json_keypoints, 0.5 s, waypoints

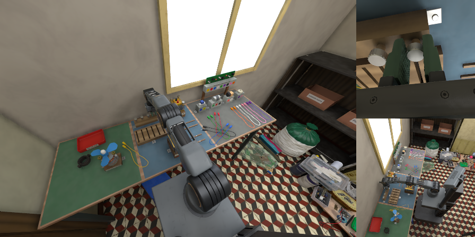R 693 38 86, 0 0 -100, 0 -100 0, 20. Base. Camera 12 134 763, 61 -27 -75, -41 -91 0
{"arm": {"points": [692.8, 38.5, 206.1, 693.1, 58.4, 86.1, 693.1, 18.4, 86.1]}, "base": [0.0, 0.0, 0.000]}

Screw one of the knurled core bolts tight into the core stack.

{"arm": {"points": [692.2, 37.4, 261.0, 692.4, 55.4, 141.0, 692.6, 19.2, 141.1]}}
